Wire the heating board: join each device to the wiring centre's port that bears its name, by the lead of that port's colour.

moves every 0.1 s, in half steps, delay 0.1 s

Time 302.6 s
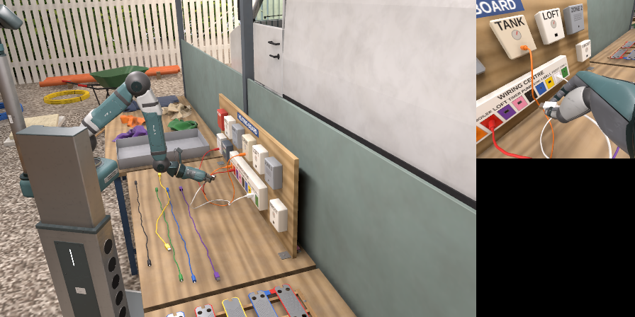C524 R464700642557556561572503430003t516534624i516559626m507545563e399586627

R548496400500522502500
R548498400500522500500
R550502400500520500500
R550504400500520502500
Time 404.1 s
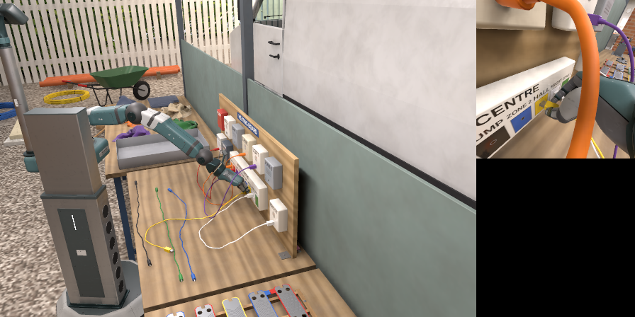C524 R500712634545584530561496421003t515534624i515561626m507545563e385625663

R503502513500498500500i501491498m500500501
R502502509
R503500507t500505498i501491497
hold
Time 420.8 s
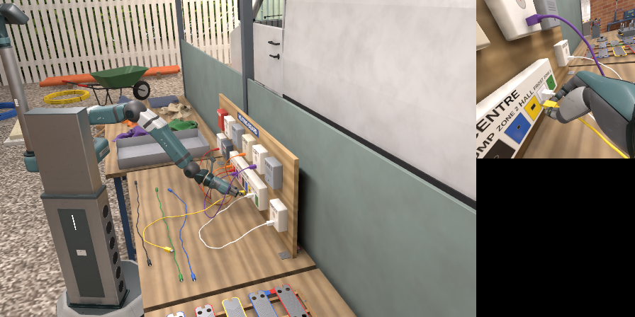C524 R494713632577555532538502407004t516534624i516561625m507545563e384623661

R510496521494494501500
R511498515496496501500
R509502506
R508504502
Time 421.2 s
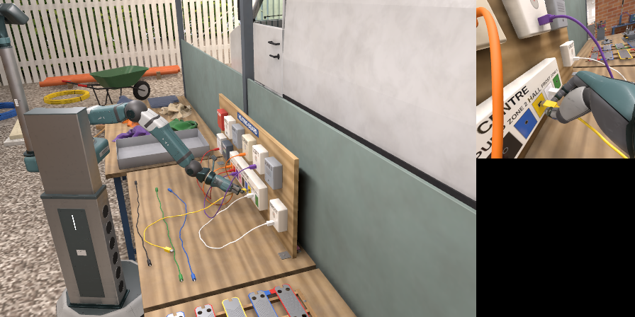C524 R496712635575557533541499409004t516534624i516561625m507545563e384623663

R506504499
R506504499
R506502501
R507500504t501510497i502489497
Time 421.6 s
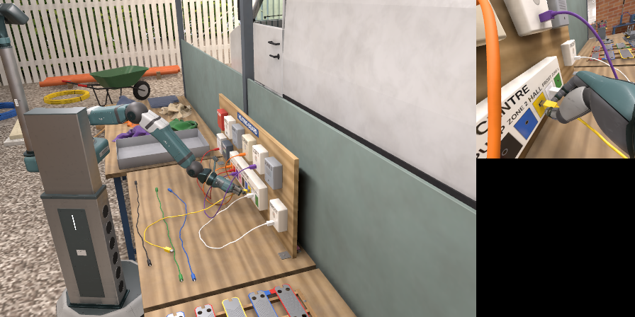C524 R498713635575557533541499409004t516534624i516560625m507545563e385625663

R509498504500498500500t501513496i502487496
R509498504t502515495i502485495
R513498505t503518494i503484494
R515500505t503520493i503481493
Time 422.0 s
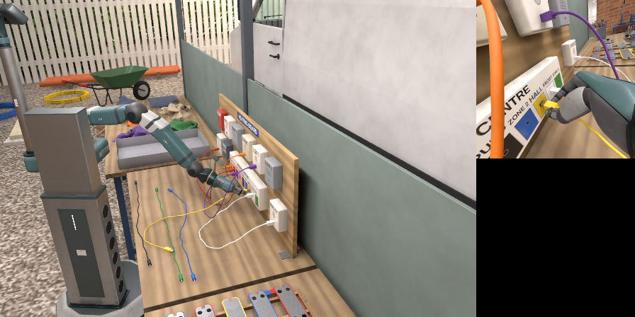C524 R498713635575557534541499409004t515534624i516560625m507545563e385625663

Rt505522492i504480492
Rt505522492
hold
Rt503522492
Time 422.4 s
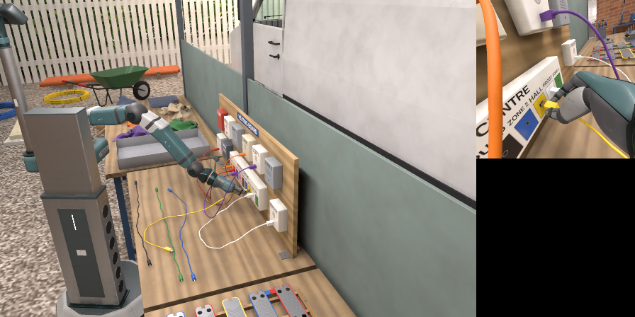C524 R498713635575557534541499409003t514534624i518559625m507545563e385626663

hold
hold
hold
hold
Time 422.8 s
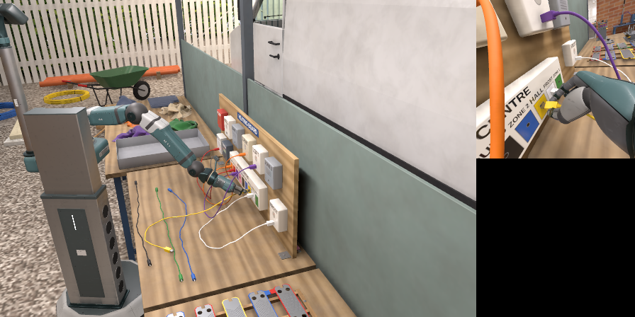C524 R499713635575557534541499409002t511536623i519560625m507545563e385626663

Rt508520493i501479491
hold
hold
R503500505500500498500
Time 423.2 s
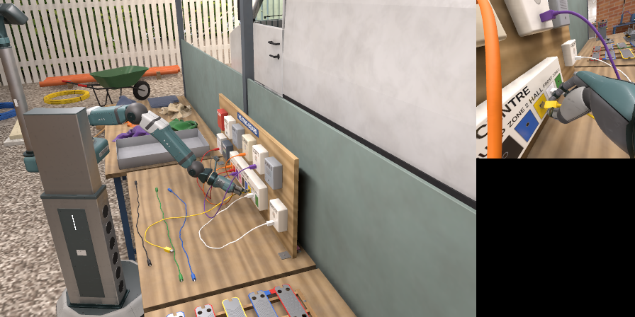C524 R499713635575557534541499409001t513536623i522559625m507545563e385626663

R494500501502502498500
R483500492504504499500t507520492
R476500480506506499500
R478498477504506499500t508513496i496485494
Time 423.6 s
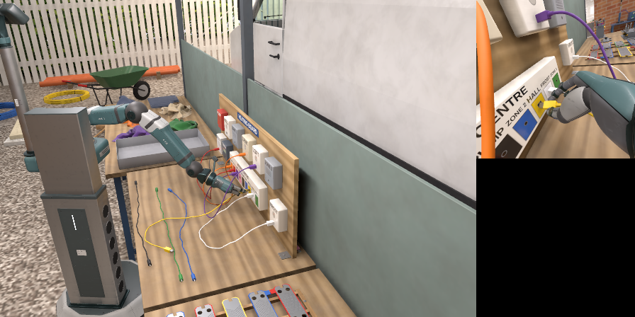C524 R496713634576556533539501408001t513536623i523559625m507545563e384624663

Rt507507498i494490496
Rt507507498i495490496
Ri498490497
Rt501509497i501492497
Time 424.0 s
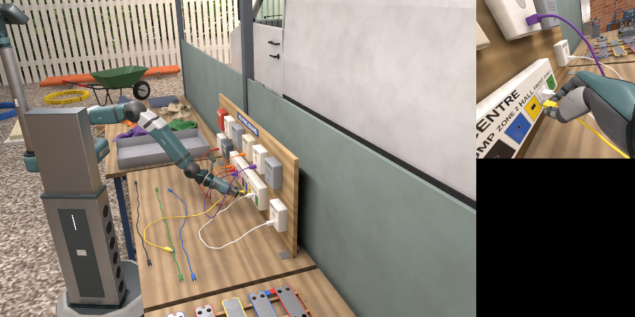C524 R494713632577555532537502407004t519534624i516560625m507545563e384623661

hold
Rt498509498i501491497
hold
hold
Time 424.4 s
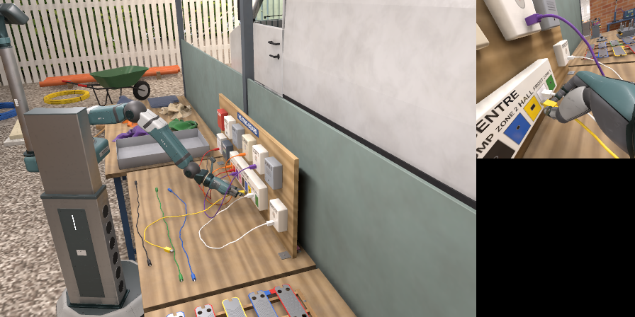C524 R494713631577555532537502407004t518534624i515561625m507545563e384623661

hold
R500500502
R501498504498498502500t499508497i502489497
R503496513489494502500
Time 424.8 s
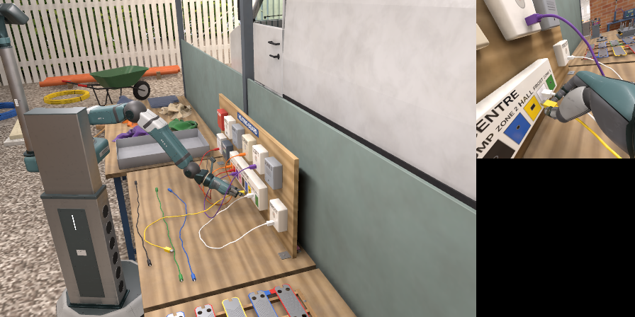C524 R494713632577555532537502407004t517534624i515561625m507545563e384623661

R506494522483488503500
R510494522481488502500
R513496517485490501500
R510500508
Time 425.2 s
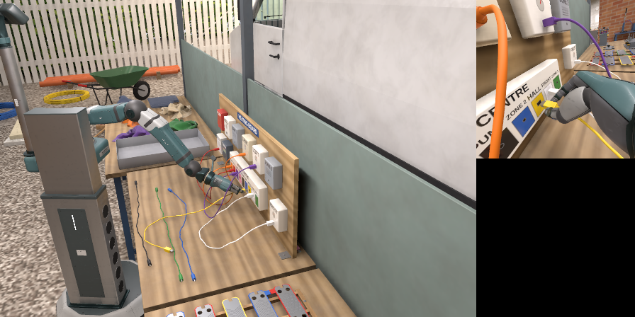C524 R496712636574560531545492411004t516534624i516560625m507545563e384623663

R507504504498498500500t499509498
R506506499
R507504497
R506502499
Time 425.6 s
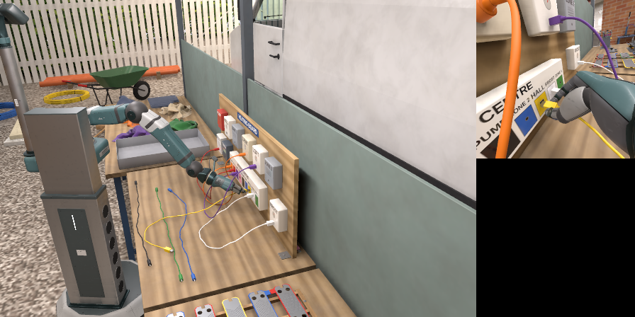C524 R498713636573560531546491411004t514533624i516560625m507545563e385624663

R505500503
R507498504
R510498502t503512497i502488496
R512500503t503514496i502486495
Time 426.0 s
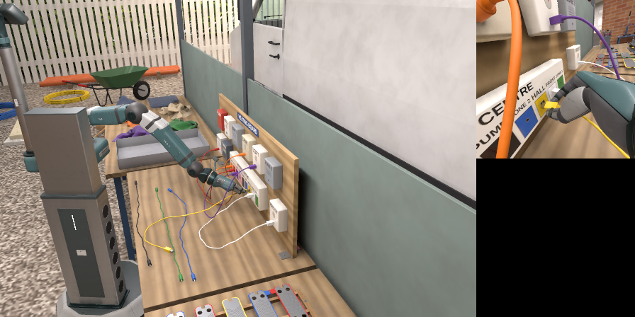C524 R498713636573560532546491411004t513534624i516560625m507545563e385625663

R509500504t503516495i502484494
Rt504518493i503482492
R507500504t506520492i504480491
Rt507521492i504479491
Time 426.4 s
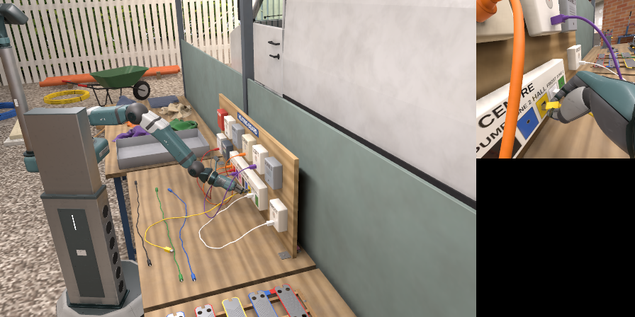C524 R499713636573560532546491412002t511534624i516559624m507545563e385626663

Ri503481492
hold
hold
hold
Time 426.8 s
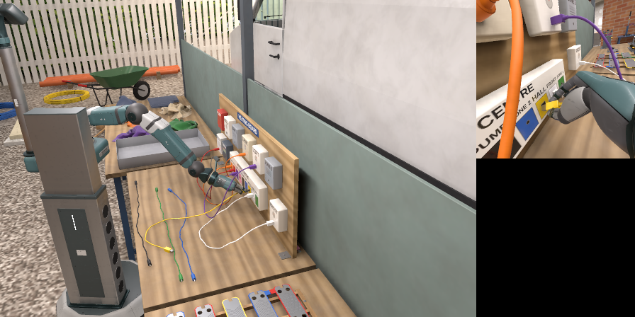C524 R499713636573560532546491411001t510535623i519558624m507545563e385626663

hold
hold
R494502501508504500500
R483502492517510497500
R475502482519514498500
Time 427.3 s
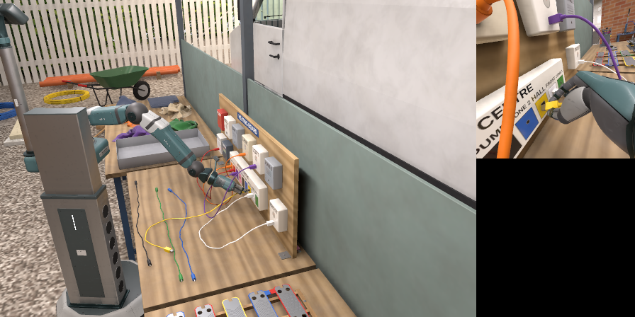C524 R498713636574559532544494410002t511535623i519558624m507545563e385626663

R473500474516512499500t505515495i499487495
R482498480508508500500t505509498i498493498
hold
Rt504509497i500491497
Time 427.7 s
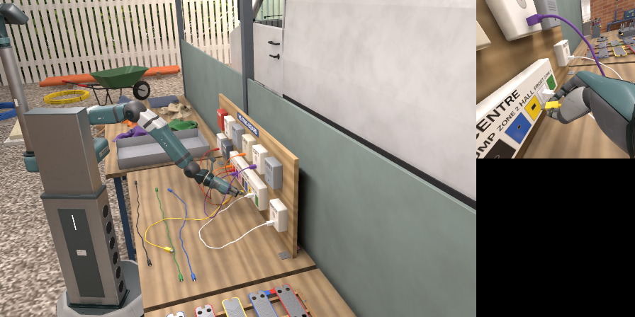C524 R494713632577555532537502407003t513534624i517560625m507545563e384623662

Rt501509497
hold
hold
hold
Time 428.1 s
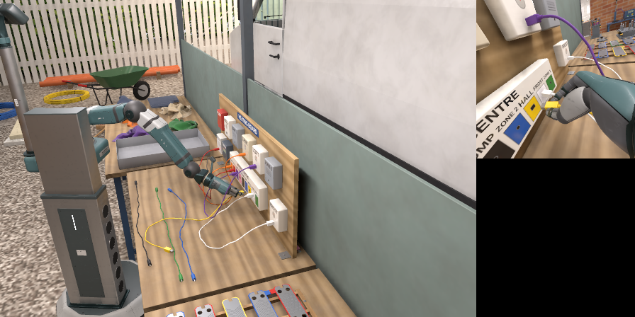C524 R494713631577555532537502407004t514534624i516560625m507545563e383623661

Rt500509497
R500500502
hold
R500500502t500509498
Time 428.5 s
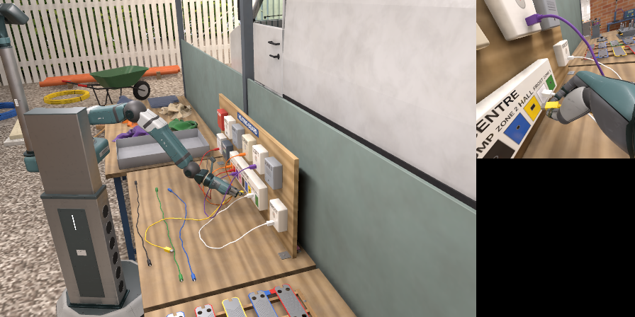C524 R494713632577555532537502407004t512534624i516560625m507545563e384623661

hold
hold
R509496506505500503500t500509497
R518492512509500504500
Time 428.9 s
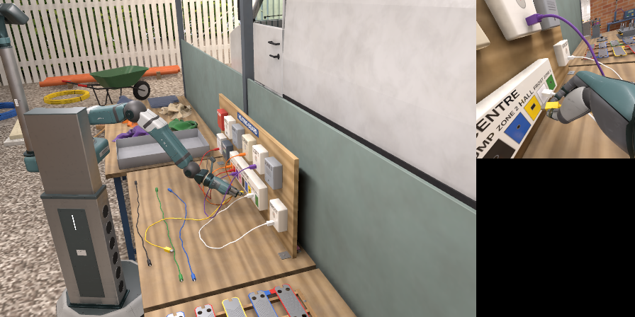C524 R494713632577555533537503407004t511534624i516559625m507545563e384623661

R520492512507500504500
R517496508505500503500
R511500504
R508504502
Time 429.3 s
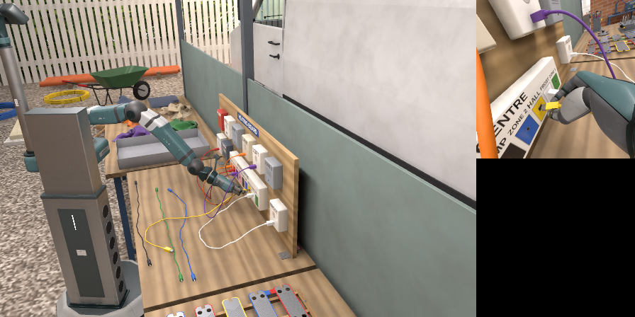C524 R498712634575555535537509407003t510534623i516559625m507545563e384624663

R506506499
R507504497
R505502497
R505502497
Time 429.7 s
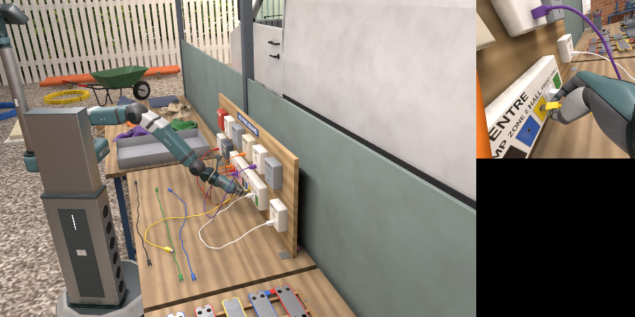C524 R500713634575556535537509407003t510534623i516559625m507545563e385626663

R506500501
R507498506
Rt503512497i502489496
Rt503510498i502489497
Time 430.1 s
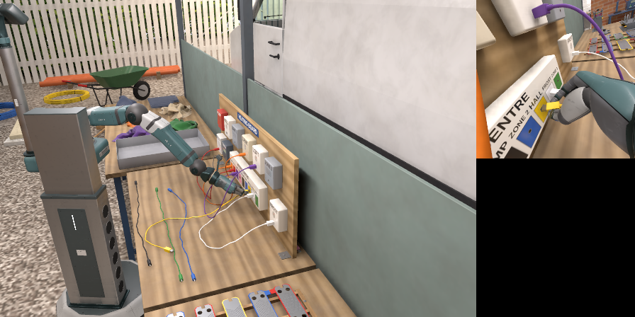C524 R500713634575555535537509408003t509534623i516559625m507545563e385627663

Rt503512497i502487496
Rt503514496i502485494
R505500503t504516495i503482493
Rt504518494i503480492
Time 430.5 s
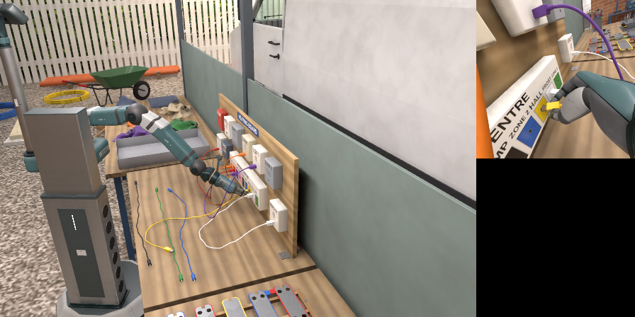C524 R500713634575555535537509408002t508535623i516559625m507545563e385627663

Rt505521493i504479491
hold
R502500502t506520493
R492498498497498497500i498481491
